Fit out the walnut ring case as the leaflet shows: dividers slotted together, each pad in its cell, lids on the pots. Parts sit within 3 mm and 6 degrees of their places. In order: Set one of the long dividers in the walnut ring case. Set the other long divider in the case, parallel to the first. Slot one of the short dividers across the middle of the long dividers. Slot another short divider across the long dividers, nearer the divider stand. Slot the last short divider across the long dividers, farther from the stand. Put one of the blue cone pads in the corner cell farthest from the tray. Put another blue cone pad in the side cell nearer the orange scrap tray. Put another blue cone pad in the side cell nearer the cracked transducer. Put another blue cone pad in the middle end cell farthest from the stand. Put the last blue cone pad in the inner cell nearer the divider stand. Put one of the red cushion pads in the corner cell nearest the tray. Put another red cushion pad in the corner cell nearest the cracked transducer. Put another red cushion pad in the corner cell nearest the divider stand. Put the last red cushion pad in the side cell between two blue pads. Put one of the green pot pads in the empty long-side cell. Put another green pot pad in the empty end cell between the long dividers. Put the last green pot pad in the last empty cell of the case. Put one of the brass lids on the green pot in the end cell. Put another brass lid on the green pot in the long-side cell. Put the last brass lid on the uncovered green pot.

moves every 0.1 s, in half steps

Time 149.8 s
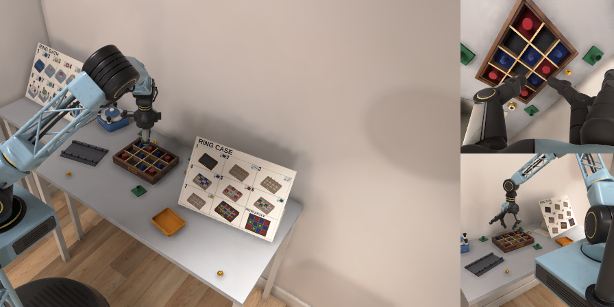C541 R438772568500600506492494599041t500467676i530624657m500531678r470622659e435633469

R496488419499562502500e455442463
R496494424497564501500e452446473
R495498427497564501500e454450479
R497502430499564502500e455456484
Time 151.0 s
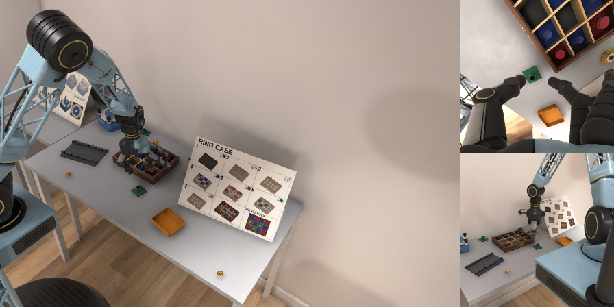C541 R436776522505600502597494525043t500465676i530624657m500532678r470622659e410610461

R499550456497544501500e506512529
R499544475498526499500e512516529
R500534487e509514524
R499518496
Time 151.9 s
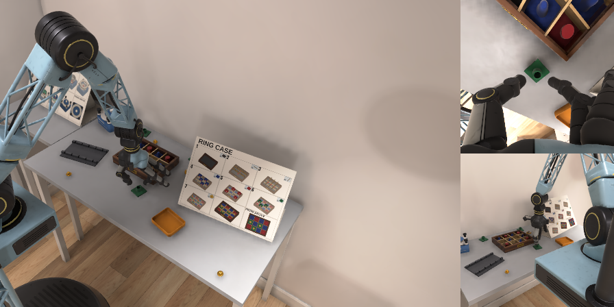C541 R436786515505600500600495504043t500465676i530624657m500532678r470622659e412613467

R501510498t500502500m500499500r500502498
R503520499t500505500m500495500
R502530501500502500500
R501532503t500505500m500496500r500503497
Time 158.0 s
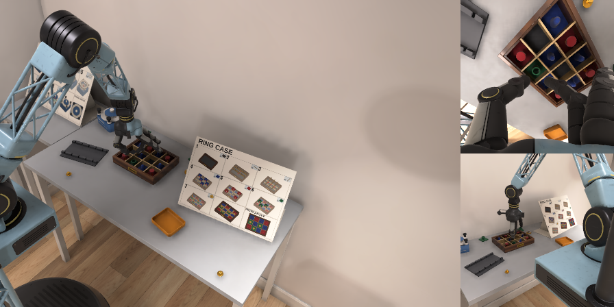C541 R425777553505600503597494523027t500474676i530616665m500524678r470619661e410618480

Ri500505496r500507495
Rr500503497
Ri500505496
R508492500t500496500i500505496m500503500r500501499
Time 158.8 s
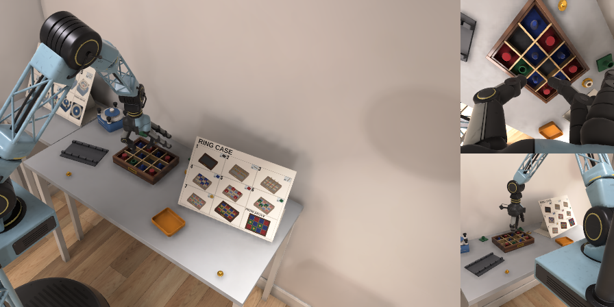C541 R434772556506600506598493518041t500467676i530624657m500531678r470620661e411617476

R615488527518526495500
R621494529521530494500r500504496e536520490
R621502529521532494500r500503497
R620506527521532492500
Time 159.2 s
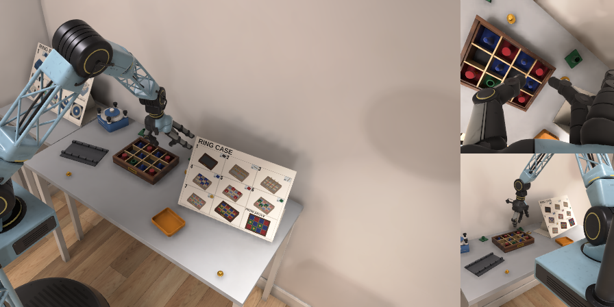C541 R460770562512598518599489494044t500466676i530625657m500532678r470620661e419621474

R619514528522532490500
R614524529521532488500r500503497
R613536529519532487500
R595548525516526488500r500503497
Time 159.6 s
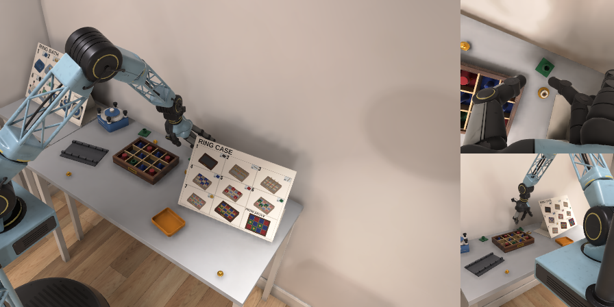C541 R484776568524593527594484471044t500466676i530625657m500532678r470618663e423627480

R569558519513520491500r500503497
R543556511508514494500r500503497
R519544506r500503497
R505526504501502496500r500504496
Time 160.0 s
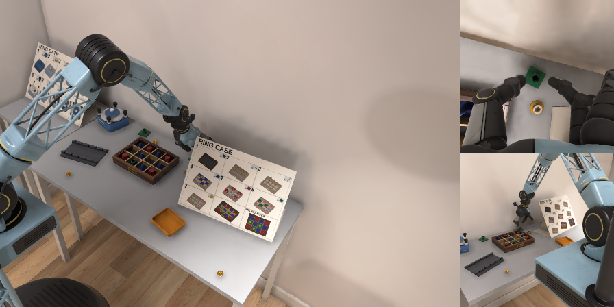C541 R492785570529591529591483463044t500466676i530625657m500532678r470616665e426635488

R500512500
Rr500506495
hold
hold
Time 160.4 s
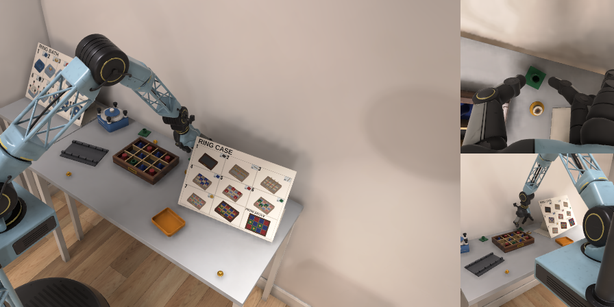C541 R492786570530591529591482463044t500466676i530625657m500532678r470618663e425636490

R500510500500496500500t500502500m500498500r500508493
R504520501500492500500t500505500m500494500r500507494
R506528500500492500500
R506528500500494500500t500505500m500494500
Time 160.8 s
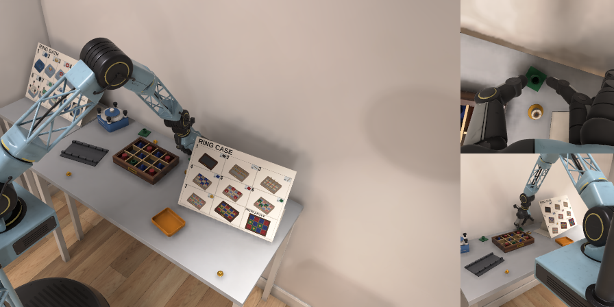C541 R493790570528591530593482467035t500470676i530625657m500527678r470624658e428638490

R502524501500496500500t500505500m500494500
R500518500t500505500m500494500
R500508500t500505500m500494500
Rt500505500m500494500
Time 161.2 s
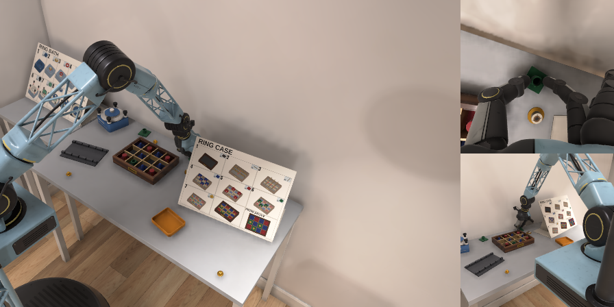C541 R493793570528591530593482468023t500475676i530625657m500521678r470625657e429641490

Rt500505500m500494500
Rt500505500m500499500
Rt500502499i500499501m500495498
Rt500505498i500496503m500490496r500497503
Rt500507497i500493506m500485494r500493506
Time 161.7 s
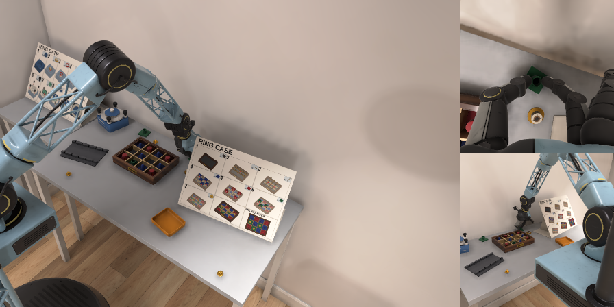C541 R493793570528591530593482468018t500477676i530622659m500519678r470623658e429641491

Rt500508497i500493506r500491508
Rt500508497i500492506m500486495r500492506
R500490500500498500500i500492506r500492506
R498470499i500492506r500493505e501484477
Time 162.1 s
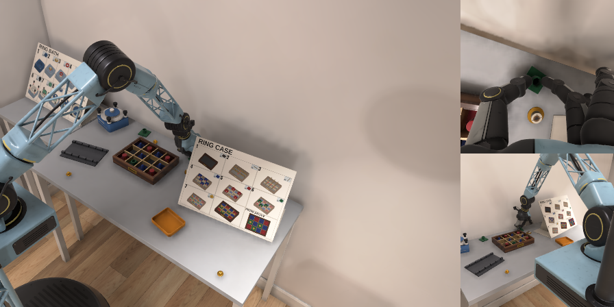C541 R493792570528591530593482468015t500478675i530613667m500516677r470610669e429641490

R487444496500496500500i500492505e492464466
R467424492496494501500t500506498i500492505m500492497e477446459
R440422485492488500500t500504499m500496499r500501499e462436461
R412436479489484501500t500496503i500518486m500508505r500518485
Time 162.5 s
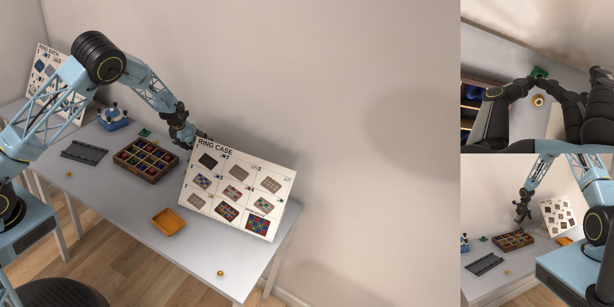C541 R484778568526592529595481474000t500485673i530605671m500506674r470605672e425631483

R407460475489484501500t500498503m500504505
R442482484t500500502m500502503
Rt500503501m500497501
Rt500505500m500496500
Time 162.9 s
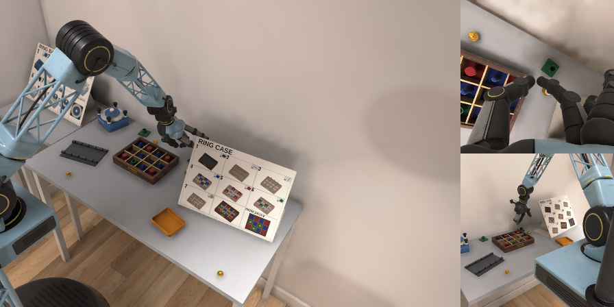C541 R475775566525593527596480480001t500484676i530624657m500509678r470619662e418624481

Rt500505500
Rt500505500
R502498501t500501500m500504500r500505496
R518488503499504502500t500496500m500507500
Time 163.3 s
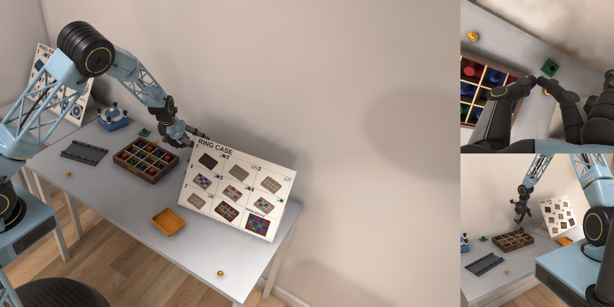C541 R475775566524593527596480480000t500487676i530624657m500509679r470620661e418624481

R538480506498508506500t500492499m500510499r500505496
R565494512498518512500t500489500m500511500r500504496
R584520513497524518500t500488500m500512500r500502498
R571550514498526520500t500488500m500512500
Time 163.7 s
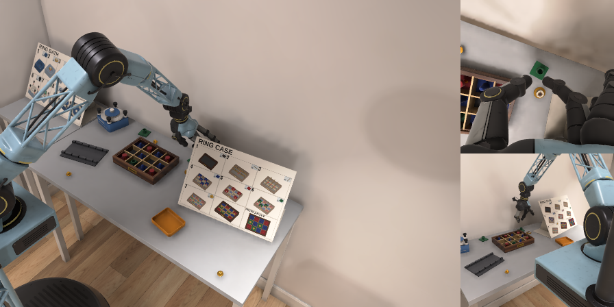C541 R488775568519596522594489468023t500476676i530624657m500522678r470624657e427630479

R545564510499522516500t500488500m500512500
R520558502499516510500
R508540502501508504500
R502520501
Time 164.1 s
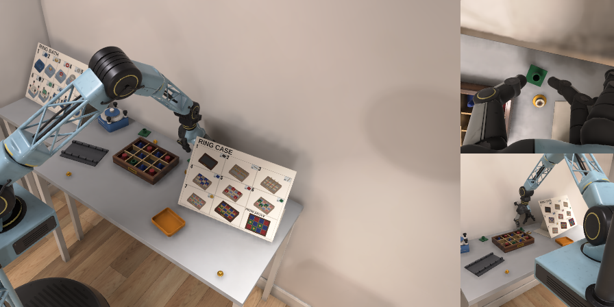C541 R492786569514597520591495459042t500466676i530624657m500532678r470624657e435641482

hold
hold
hold
R498508499t500504500m500496500e504506501
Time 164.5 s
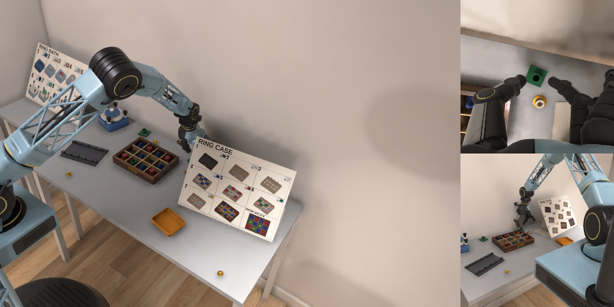C541 R492786569514597520591495459043t500466676i530624657m500532678r470624657e436641482

R497520501t500505500m500494500e507512504
R497530501t500505500e507516511
R498530499t500505500m500494500e505514512
R498524499t500505500m500495500e503512509
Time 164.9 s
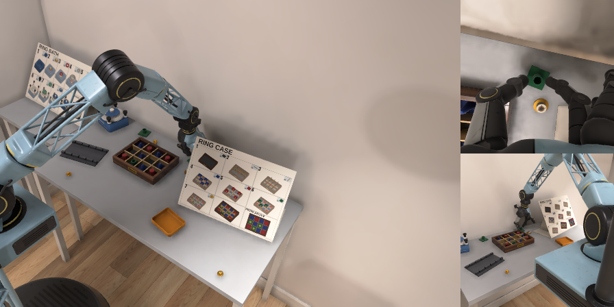C541 R491792569514597520591495459031t500472676i530624657m500525678r470624657e437644484

R501518498t500505500m500494500e504510508
R500510500t500505500m500494500e501504503
Rt500505500m500494500e500502500
Rt500505500m500494500
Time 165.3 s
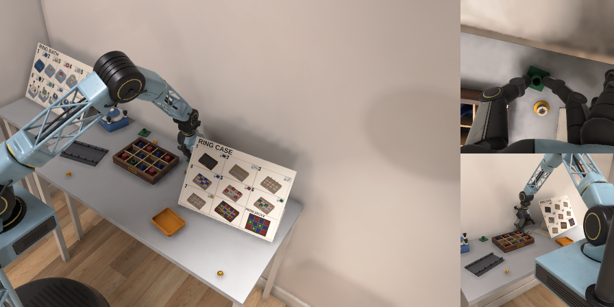C541 R491794569514597520591495459020t500477676i530624657m500520679r470624657e437646485

Rt500501500m500498499
Rt500504498i500498502m500493497r500498502
Rt500507497i500495504m500488495r500493506
Rt500509497i500492506m500486495
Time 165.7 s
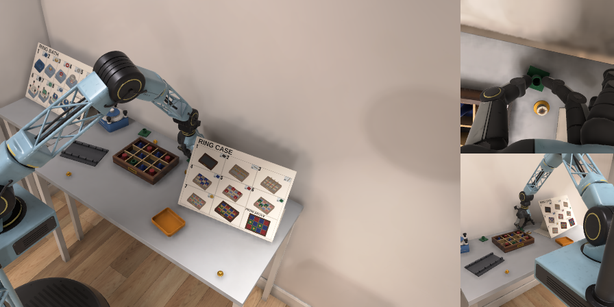C541 R491794569514597520591495459018t500477676i530621660m500519678r470621660e437646485

Rt500508497i500492506r500492506
Rt500509497i500492506r500492506
R500486500i500492505r500492506
R498466499i500492505r500492505
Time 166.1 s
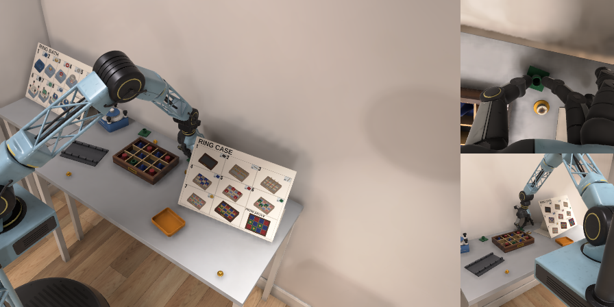C541 R491793569514597520591495459017t500478676i530612666m500518678r470613667e437645484

R481440500498500499500i500492505r500492505
R451426502496496499500i500494504r500492505e460442488
R417426506494492500500t500508497i500494504r500492505e445434494
R394442505492490500500i500494504r500493504e436438503
